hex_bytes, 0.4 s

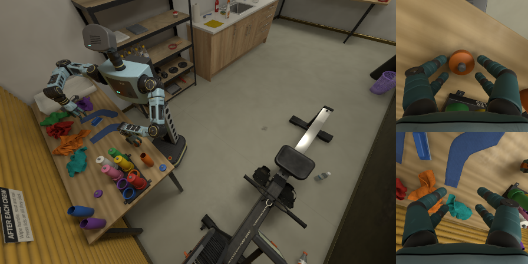R -920 766 694, 0 100 0, 93 0 -36, 53, tips 19 -35 131, 19 35 131, -19 34 131, -19 -34 131. L -582 1033 603, 1 100 0, 93 -1 -36, 53, tips 19 34 131, 19 -35 131, -19 -35 131, -19 34 131. Base. Camera 1869, -4 83 56, 100 5 0

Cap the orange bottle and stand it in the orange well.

80080080080080080085C8008008008008008008008008008008008007FF7FA865800800800AA38007A88018008428018008428018007BE801800800800
